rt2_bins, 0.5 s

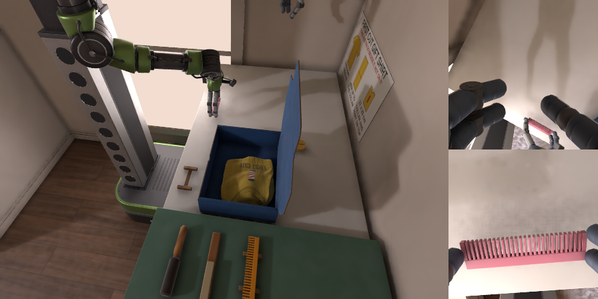R 364 -4 44, 0 -1 -100, 2 -100 1, 105, tips 0 -61 146, 12 62 147, -12 61 147. L 614 224 332, -14 -2 -99, 50 -87 -5, 30, tips 0 24 146, 12 -23 147, -12 -22 146. Base. Camera 551 -815 730, -12 64 -76, 99 17 -2

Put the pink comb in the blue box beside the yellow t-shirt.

0 131 119 157 128 128 128 71 128 128 128 128 128 128 128 128 128 128 128 128 128 128 128 195 128 128 128 128 128 128 128 128 128 128 128 128
